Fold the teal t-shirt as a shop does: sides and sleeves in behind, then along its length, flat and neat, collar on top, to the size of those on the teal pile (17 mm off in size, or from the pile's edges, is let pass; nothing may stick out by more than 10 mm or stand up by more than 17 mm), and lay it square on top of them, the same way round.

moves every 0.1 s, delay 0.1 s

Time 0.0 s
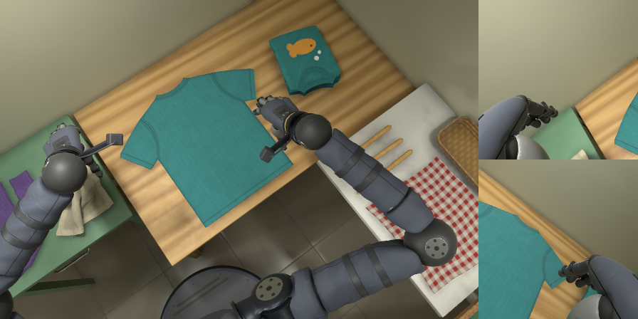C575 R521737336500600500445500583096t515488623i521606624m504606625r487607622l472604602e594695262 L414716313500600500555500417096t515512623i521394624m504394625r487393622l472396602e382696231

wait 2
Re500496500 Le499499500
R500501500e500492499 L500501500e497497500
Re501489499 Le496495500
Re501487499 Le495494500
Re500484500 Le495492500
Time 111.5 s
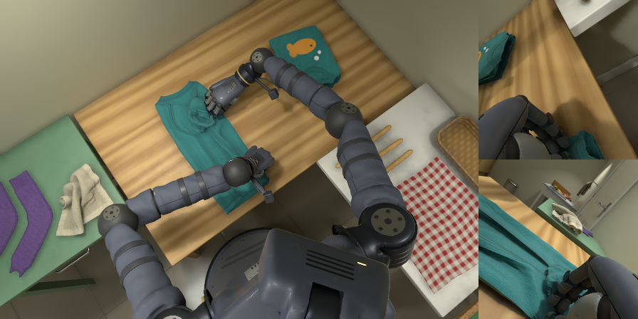C575 R485793368469593479423463448006t515537624i521558625m504557626r487558622l473560609e568735340 L517793321493600493431491428004t515462625i521444626m504444625r487443622l473441610e429737275

hold
R498500499502499498500t500495500i500503500m500503499r500503500l500503500 L499501499501499499500t500502500i500498500m500498500r500498500l500498500
R497499498504499495500t500493500i500504500m500504499r500504500l500504500 L498500498t500504500i500496500m500496500r500497500l500497500
R496499497504499494500t500490500i500505500m500506500r500505500l500505500 L497500498502499498500m500495500
R496499497503499495500t500491500i500504500r500504500l500504500e499491504 L498501498502498498500t500506501i500496500m500494501r500497500l500497500
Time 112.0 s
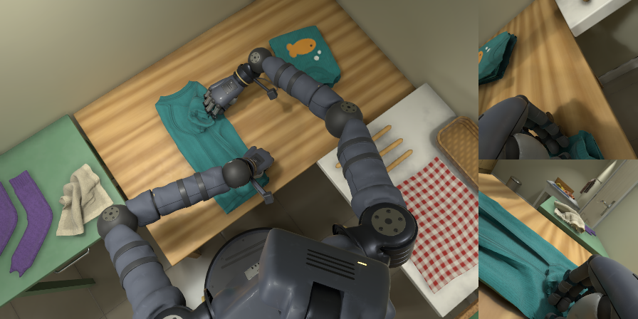C575 R485793368473594482422467446011t515534624i521560625m504559625r487561622l472563609e568734340 L517793320494600494432492427007t515464624i521442625m504442625r487441622l473439610e428737274

R496500497503499496500t501490500i500505500m500506500r500505500l500505500 L499501498t500505501
R497500498503499497500t501491500i500505500m500505500r500505500l500505500 L498501498501499499500t500507501i500497500m500494500r500496500l500496500
R497500498502499497500t500491500i500506500m500506500r500505500l500505500 L498501498
R497500497502500496500t500491500i500506500m500505500r500506500l500505500 L498500498501499499500t501507500i500497500m499495500r500496500l500496500
R496500497502500497500t500491500i500505500m500505500r500505500l500505500 L499500498t501506500i500497500m499496500
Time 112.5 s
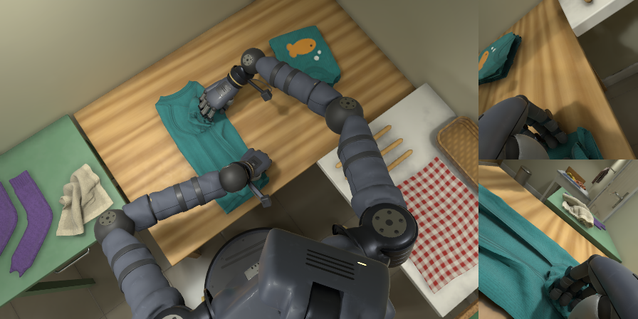C575 R483792367481597486421477443032t515522624i521569625m504569625r487569622l472571609e567730342 L516793319497600497433495426020t514471624i521437625m504434625r487436622l473434610e426739271

R496500498502500497500t500490500i500506500m500506500r500506500l500506500 L499501498t501507500i500496500m500497500r500497500l500497499
R497500497502499497500l500505500 L499501498501499500500m501500500
R497500497502499498500t500491500i500506500m500506500r500506500l500506500 L499500498t500504500i500497500m501500500r500497500l500497500
R497500497502500498500 L498500498
R497500498501500498500t500493500i500505500m500506500r500506500l500505500 L498500498500500499500t500500501i500497500m500498500r500497500l500497500
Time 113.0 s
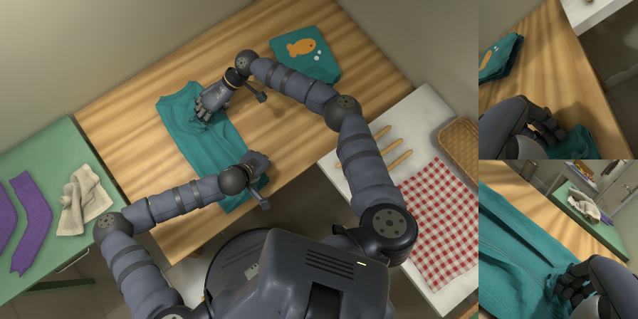C575 R481792366486598490420482442049t515512623i521576625m504576625r487576622l472579610e566729342 L515793318497600498434497425031t515478624i521433625m504431625r487432622l473430609e426740270

R497500498501500498500i500504500l500504500 Lt500499500l500498500
R496500498t500494500i500506500m500506500r500506500l500506500 L499500499t500499500i500496500m500497500r500496500l500497500
R496500497501500499500r500504500 L499500498501499500500
R497500498501500499500t500498501i500506501m500506501r500506500l500505499 L499500498t500503500i500496500m500496500r500496500l500496500
R497500498501500499500t500501501i500504500m500504500r500504500 L499500498
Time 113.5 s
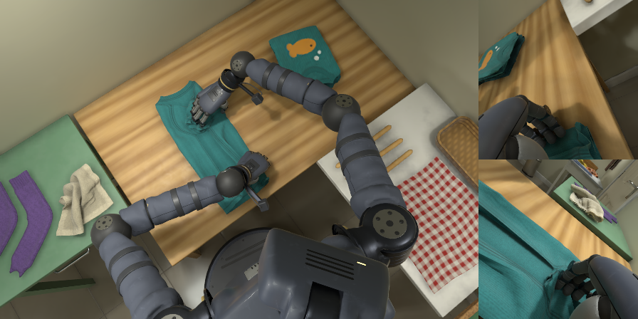C575 R480793364489599492420486442066t515503624i521584625m504584625r487585622l472588610e565728342 L514793318498600499435498424035t515478624i521428625m504428625r487427622l473426609e425740269

R497500497501500499500t500499501i500505500m500505500r500505500l500504499 L498500498500500499500t500504500i500497500m500497500r500497500l500496500
R497500497t500499500i500504500m500504500l500503499
R497500497501499499500t500498500i500505500m500505500r500504500l500504499 L498500498t500503500i500497500m500497500r500497500l500497500
R497500498t500497500i500505500m500504500r500504500l500503499
R497500498t500496500i500505500m500504500r500505500l500503499 L499500498t500504500i500497500m500497500r500497500l500497500
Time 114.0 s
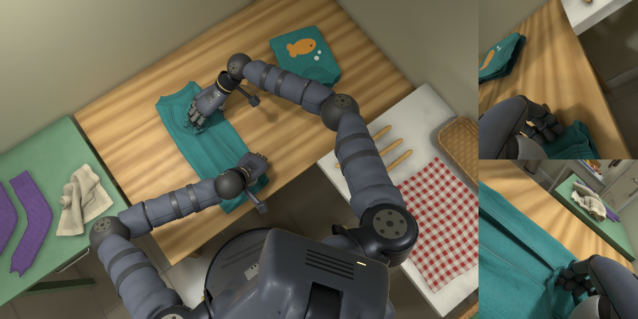C575 R478793363491599494420489441074t515502624i521590626m504591625r487591622l472593608e564728343 L514793317499600499435499424043t515482624i521424625m504424625r487423622l473421609e423741268

R497500497500500499500t500495500i500506500m500505500r500505500l500504498 L499500498i500497500
R496500497i500505500r500504500 L498500498501500500500t500504500i500497500m500497500r500497500l500497500
R496500497t500495500i500505500m500505500r500505500l500504498 Li500497500m500497500r500497500
R497500498t500496500m500505500r500504500l500505498 L499500498t500503500i500497500m500496500r500496500l500497500
R498500498501500499500t500495500i500504500m500506500r500505500l500506497 L499500498i500497500
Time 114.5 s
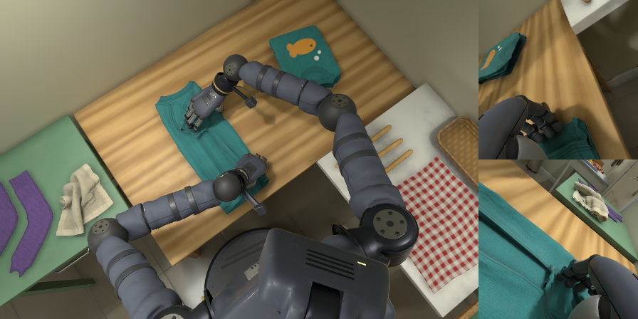C575 R476793362492599494420490441088t515495624i521599626m504598625r487598622l472596607e562727342 L513793316499600500435499424053t515487624i521420625m504420625r487419622l472417609e423741267

R498501498t500496499i500503499m500505500r500504500l500505497 L499501498500499500500t500504500i500497500m500497500r500497500l500497500
R497500498t500495499i500504499m500505500r500505500l500504498 L498501499i500497500l500497500
R497500498 L498500499m500498500l500498500
R498500499l500502499 L499500499e498496501
hold
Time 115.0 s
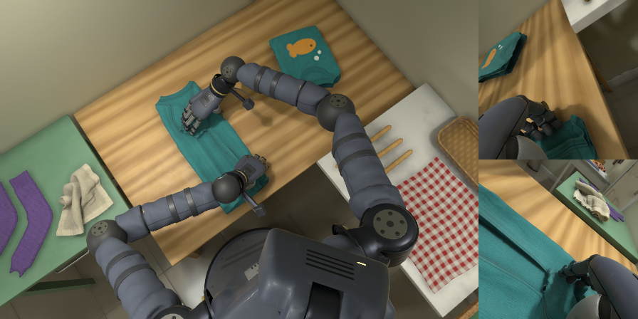C575 R475793361493600495420491441096t515488623i521605624m504605625r487606622l472604602e561727342 L512793315499600500436500423061t515491624i521415625m504416625r487415622l472412609e422741266

hold
hold
R500498499 L500498500
R500496500 L500495500m500500501
R500492500 L500492500
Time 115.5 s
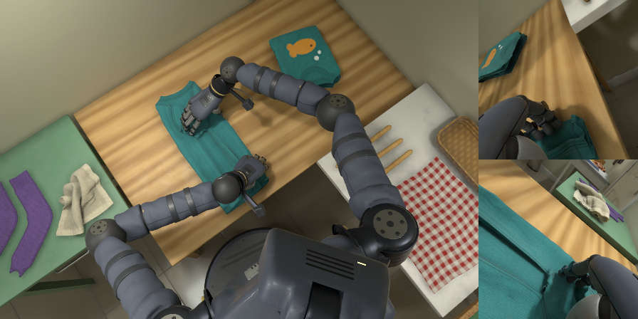C575 R475792361493600495420491441096t515487623i521605624m504606625r487606622l472605602e561727342 L512793315499600500436500423062t515491624i521415625m504415625r487415622l472412609e422740266

R500490500 L500490500
R500487500 L500488500
R500486500 L500487499
R501489501 L498489498
R503492502501501499500t500508502i500496501m500496500r500496500l500497502e503491504 L495492497500501500500t500496500i500504500m500505499r501504500l500504500
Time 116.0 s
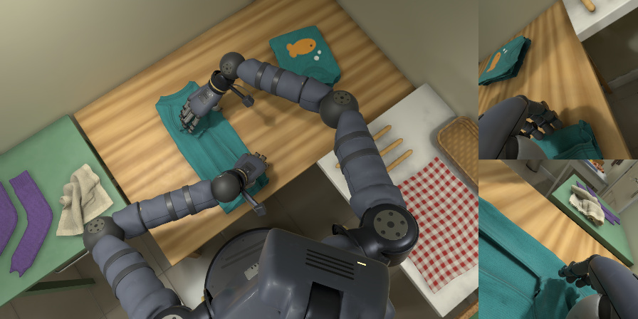C575 R475786361493600495420491441096t515487623i521605624m504606625r487606622l472605602e563725343 L512787315499600500436500423062t515492624i521415625m504415626r487415622l472412609e421738267

R506491505501502498500t500515502i500488501m500488500r500488500l500491505 L490491494t500488500i500512500m500512499r501512500l500512500
R509488508502503497500t500514502i500487501m500488500 L486488491500501499500t500488500i500512500m500512500r500512500
R510488510502503497500t500509500i500489500m500488500r500489500l500491504 L484487490500501500500t500489500i500511500m500510500r500510500l500510499
R510488510502503497500i500490500m500488500r500489500l500490503 L483488490500502500500t501496500i500502500m500501500
R511490511502503497500i500490500m500488500r500489500l500490502 L482489491t501485497i499508498m500504499
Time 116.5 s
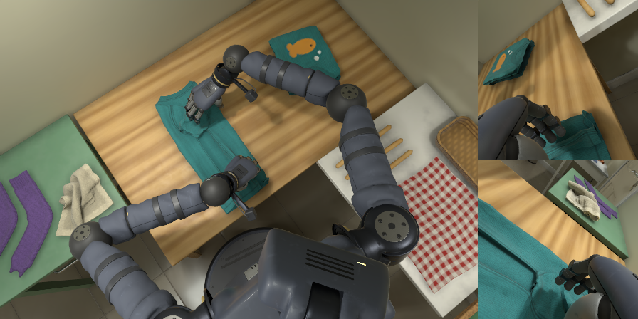C575 R479781365497600498417496444071t515504627i521590626m504591625r487592622l472593608e566720345 L506781311500600500434500425035t515478624i521429626m504429625r488428622l472426609e415734264

R511492512502503498500t500502498i500490500m500488500r500489500l500492501 L481491490500501500500t500500499i500501500m500501500
R511494512501503499500t500510500i500496500m500495500r500495500l500495500 L481492490500500500500t501489497i500508498m500505499
R511495512500503499500t500512500i500495500m500495500r500495500l500495500 L481494490500499500500t499505502i500498501m500501501
R512496513500504499500t500503500m500498499r500496500l500496500 L481495491500498500500t500494500i500503500m500501500
R512497513500504500500t501513499i500489499m500494499 L480496491500497500500t499506502i500496501m500499501e486489482
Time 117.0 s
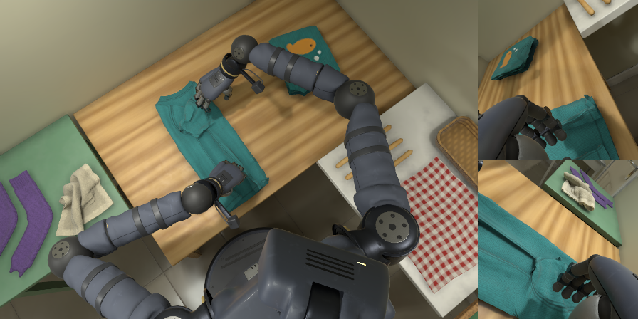C575 R485777371500600500414500449050t515513625i521578626m504578625r487579622l472581609e570717346 L495777306500600501434501425025t515472624i521433625m504431625r488430622l472428609e406729255

R512497514500504500500t500504500i500499500m500499500 L479496492499497500500m500499500e486488481
R512497515500503500500t501513498i500495499m500497500 L478496492499497500500
R511497515500503500500t499498500i500504500m500502500 L478496492500497500500t500502500i500499500
R511498515500504500500m500502500 L477497492
R512499515500504500500 L478498493500498500500
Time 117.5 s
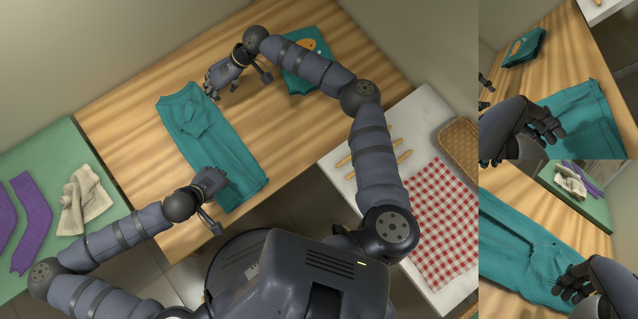C575 R491776379500600500411500455038t515521624i521574625m504575625r487577622l472579609e573716347 L484775301500600500438500421030t515476625i521431625m504430625r488430622l472428609e399724243

R512499515500503500500e503496501 L479498495500497500500
R508500511500502500500t500499500 L484499496
R505499507 L490500497500499500500
R502500503500501500500 L495500498
hold
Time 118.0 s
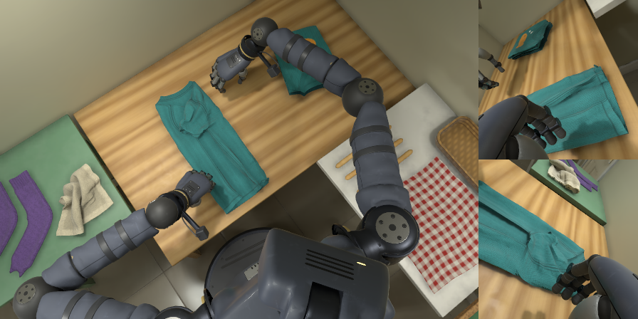C575 R496775385500600500409500459044t515518624i521576625m504576625r487577622l472579609e574715347 L475775299500600501441501419030t515476624i521431625m504430625r488430622l472428609e395720233

hold
hold
R499500500t500505500i500495500m500496500r500494500l500495500 L499500504500499500500
R497500500500501500500 L496500508
R493500501500503500500i500495500m500496500r500495500l500495500 L492500516500498500500
R490500502500505500500t501500500i500499500m500501500l500497500 L489500523500496500500
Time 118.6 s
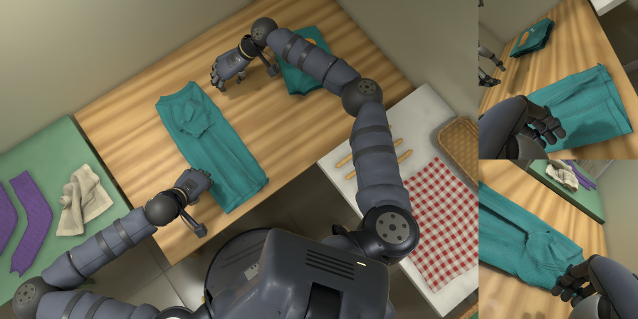C575 R495775385500600500408500461036t515521624i521571625m504573625r487572622l472575609e574715347 L474774301500600500442500419030t515476624i521431625m504430625r488430622l472428609e395720233

R487500503500506500500t501509498i500495499m500498500 L485500531499495500500
R485501503499508499500t500502500i500499500m500497500 L482500538499494500500e503495517
R481501504499510499500t500510498i500494499 L478500544500492499500e505495519
R480501505499511500500t499497501i500501500 L476501548500491499500
R479501504500511500500 L476502550500491499500
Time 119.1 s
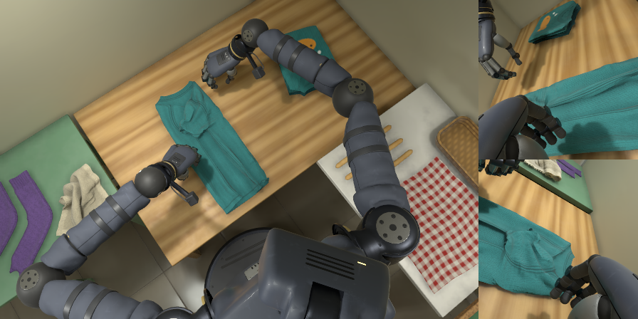C575 R487776387500600498403500474025t515529623i521566625m504570625r487571622l472573609e568715347 L465775321501600499452500412030t515476624i521431625m504430625r488430622l472428609e397719241

R479502504500512500500t500495501 L476502550500491500500
R480502504499512500500 L477502547500490500500
R482502504499512500500 L479502544500490499500
R483503504499512500500 L480503541500490499500e512500523
R484503503500512500500 L481504538500490500500e512498522
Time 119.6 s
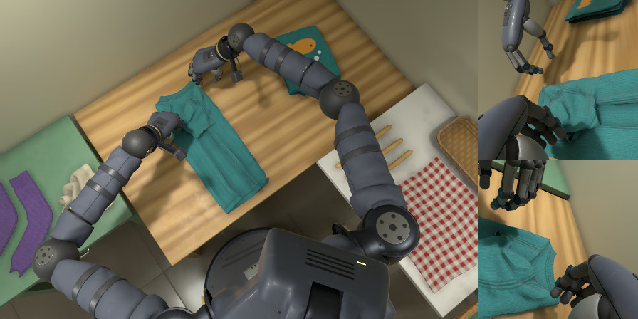C575 R475777389500600496400500498030t515524624i521569625m504570625r487571622l472573609e559715345 L451776348503600498469499405030t515476624i521431625m504430625r488430622l472428609e404720256

R486504503500512500500 L483504535500490500500
R487504503499512500500 L485504532500490500500
R488505502499512500500 L486505529501490500500
R489506501499512500500 L487506525501490500500
R491506502499512499500 L489507522500490499500
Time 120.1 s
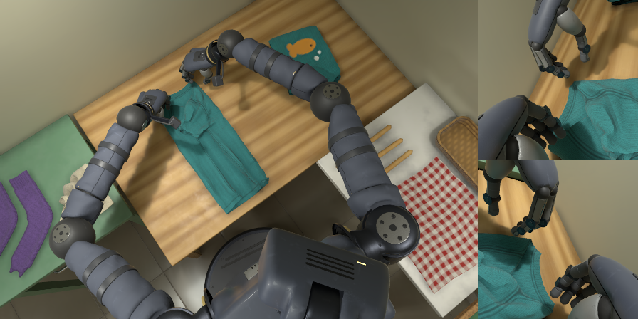C575 R469780390500600495402501519031t515524624i521569625m504570625r487571622l472573609e555715344 L444779364504600498485499401030t515476624i521431625m504430625r488430622l472428609e410720265

R492506502499512499500e493495498 L491507520500490499500
R493507501500512500500 L492508516500490500500
R495508501500513500500 L493509513500490500500
R497508500499512500500 L495509509499490499500
R498508501499511500500 L497509507500491499500
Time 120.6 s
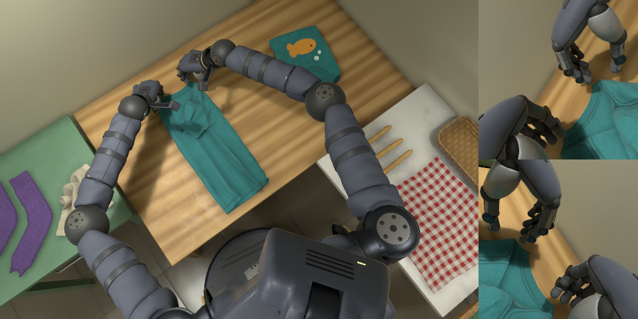C575 R465784391499600494409502541031t515524624i521569625m504570625r487571622l472573609e552714344 L439783373506600498504498400030t515476624i521431625m504430625r488430622l472428609e416722272

R499510500499508500500 L499509504500493500500
R499511500500505500500 L500510501500495500500
R500512500 L499512500500497500500
R500513500 L500515500
R500510500 L500512500
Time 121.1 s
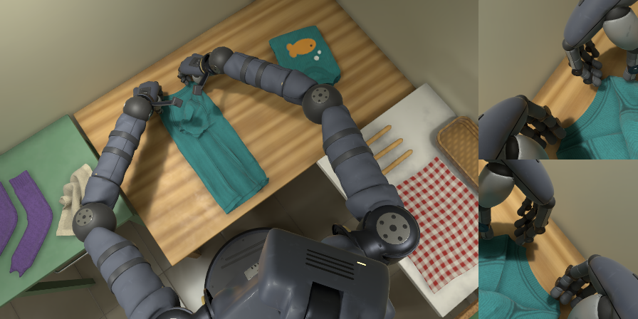C575 R465789391499600493413502550031t515524624i521569625m504570625r487571622l472573609e550716343 L439789374507600499514497401030t515476624i521431625m504430625r488430622l472428609e419725274

R500506500 L500508500
R500504500 L500504500e501499502
R500504499 L501504499
R500503499 L500503500
R500503500 L500503500
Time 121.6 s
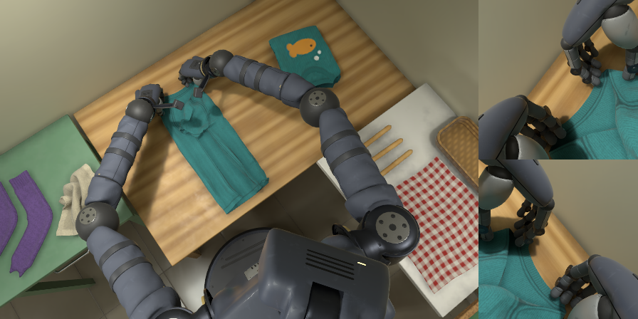C575 R465793391499600493413502550031t515524624i521569625m504570625r487571622l472573609e549718342 L439793374507600499514498401030t515476624i521431625m504430625r488430622l472428609e421726274

L499502500
R500502500
L500501500
Lt500501500
hold
hold
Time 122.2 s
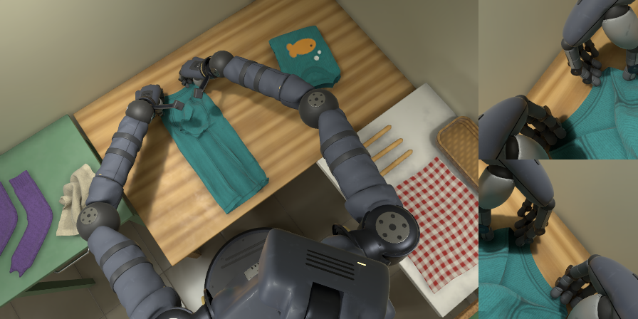C575 R465793391499600493413502550031t515524624i521569625m504570625r487571622l472573609e549719342 L439793374507600499514498401031t515476624i521431625m504430625r488430622l472428609e421727274

R500501500499500499500 L500501500499500500500
hold
Rt500500501 L500501500
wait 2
Rm500500501
Rt500502500m500499501r500498500l501498500 Lt500499500i500501500m500501500r500502500l500502500
Rt500507499i500499500m500499500r500494500l501494500 L500501499t501493499i500503500m500502500r500506500l500506500
R501501499500500499500t501514497i500495499m500497499 L500501498t501482496i500508498m500505499
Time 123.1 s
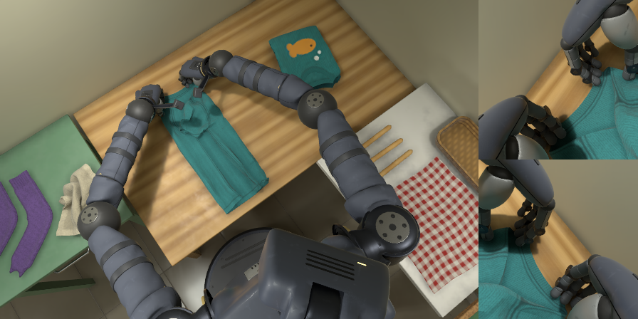C575 R465793391499600492413504550030t515525625i521569625m504569626r487570622l472572609e548719341 L439793374507600498514497401030t515476624i521431625m504431625r488430622l472428609e421727275

R502501499t502523493i499490498m500495498l500496500 L500501498t503471490i499515496m500508498r500504500
R502500499t503527489i499486496m500492497r500498500l500498500 L500501498499500500500t503468486i499518494m500510497r500503500l500503500
R502500500t503525488i499486496m500491498r500498500l500498500 L500500498t502478489m500509497r500504500l500504500
R502500500499501499500i500488496m500493498r500497500l500497500 L500499498t502484492i500513496r500504500l500504500
R502500499t502516492i500486496m500495499r500497500l500497500 L500499498t502484492i500514495m500506498r500504500l501504500
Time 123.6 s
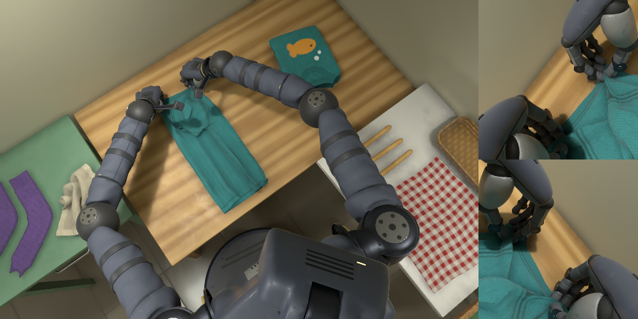C575 R466794391500600492413504550000t516548618i520561623m504561623r487564622l473566609e549719342 L439794373507600497514496401000t516453618i520440623m504439623r488438622l472436609e421727274

R502499498i500484495m501495499r500497500l500497500 L500500498499500500500t502484492i500515495m500506498
R503500498t502516492i499483494m501495499r500497500l500497500 L500500497t502481491i499517494m500507498r500503500l500503500
R503500498t503517491i499482493m500494498r500497500l500497500 L501500497t502481490
R503500499t503518490m500494498r500497500l500497500 L501500497t502480490i499518493m501507498r500503500l500502500
R503500499i499481493m500493498 L500500497t502480489i499520493m501508498l500502500
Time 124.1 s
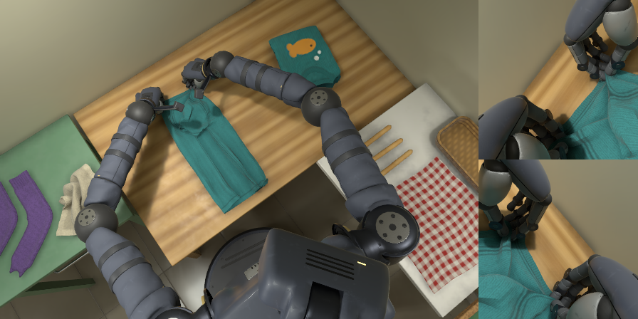C575 R467794390501600491414506551000t517551618i521561625m504558623r487559622l472561609e550718342 L439794372507600496514495401000t517452619i521439625m504442623r488443622l472441609e420727273

R503501498t502518490r500498500l500498500 L500500496m501508497
R503500498i498480492 L500501496t502479488i498521492m500508497r500502500l500502500
R503500498t502519489m500493497r500498500l500498500 L500501496t502478488m500508497r500502500l500503500
R503500499i498479492 L500501497i498521491
Rt503519489m501493497 L500501498t502477487m501508496r500502499
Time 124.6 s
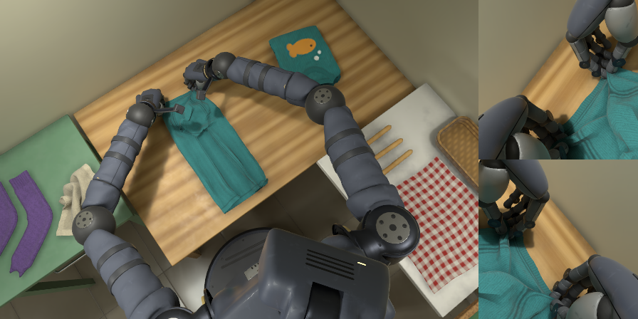C575 R468794389501600491414506550000t517551618i521562625m504557624r487556622l472558609e553717343 L439794370507600496514495401000t517452620i521440625m504444624r488446622l472444609e419727272

Rt503520489 Li500522491
R501501500m501493497r500499500l500499500 Lm501509496r500501500
hold
Ri498478491m500492496
Rt503520488 Li499523491l500501500
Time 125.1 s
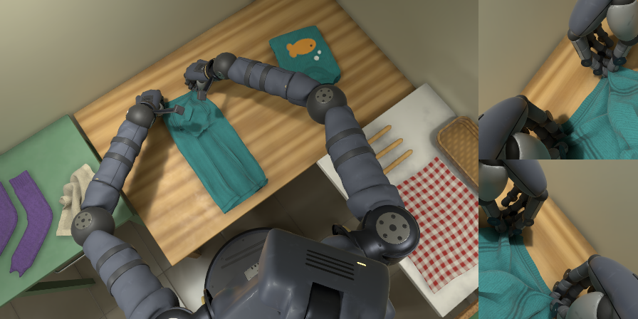C575 R469794389501600491414505550000t517551619i521562626m504557624r487554622l472556609e553717344 L439794370507600496514495401000t517452620i521440626m504445624r488447622l472445609e418727271

Lt502477487
Lr500501500
Lt502477487
Lm501509496
R501500500 L500500499l500501500
R502497499e500493503 L501497498r500501500
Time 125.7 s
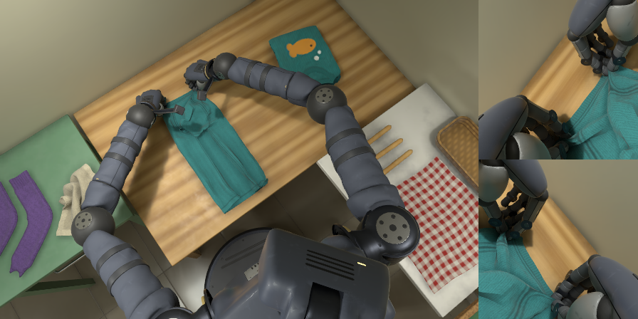C575 R469794389501600491414506550000t515552619i518562626m503557624r487554622l472556609e553717344 L439794370507600496514495401000t518451620i527442626m504445625r488448622l472446609e418727272

R503494497 L502494496
R504488494 L504489493
R507484490 L507484490
R509481487 L509481487
R510483485 L510482485
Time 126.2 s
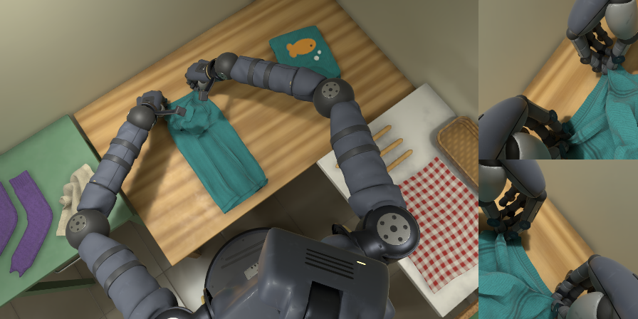C575 R470789386501600491414506551000t515552619i518562626m503557624r487554622l472556609e558711346 L441789367507600496514495401000t518451620i528442626m505445625r488449622l472447609e415725269

R511484484 L510484484
R511486485 L509487485e490492491
R508490488 L508490488e493493495
R505494492 L505494492e496496497
R503498496 L502498496
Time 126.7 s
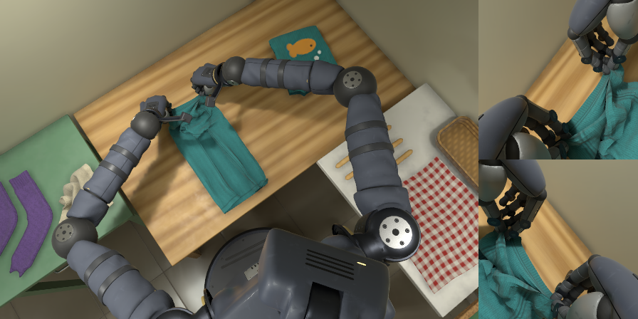C575 R476781378501600491414505551000t515552619i518562626m503557624r487554622l472556609e568702348 L447781359507600496514495401000t518451620i528442626m505445625r488449622l472447609e410721265

L500500499
R500500500
hold
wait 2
R501498499 L501498498
R502496497 L502496497
